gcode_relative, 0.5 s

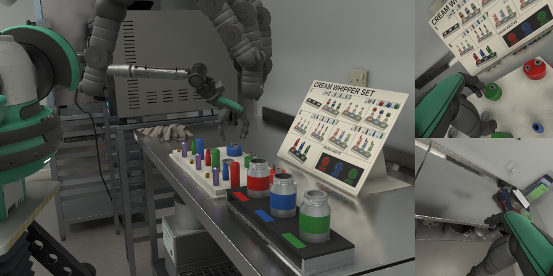R 339 -404 398, -1 0 -100, 98 -19 -1, 96, tips 15 -12 123, 21 106 124, 4 106 125, -13 107 122, -28 104 102. L 489 505 124, 0 0 -100, -92 -39 0, 53, tips 15 -13 124, 24 -80 125, 6 -81 125, -10 -40 66, -21 -39 59. Base. Camera 351 -692 426, 5 97 -25, 100 -6 -3

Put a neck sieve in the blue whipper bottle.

T2 G91 G1 X-11.2 Y52.8 Z-53.2 A0.4 B0.2 C1.8 S53.3
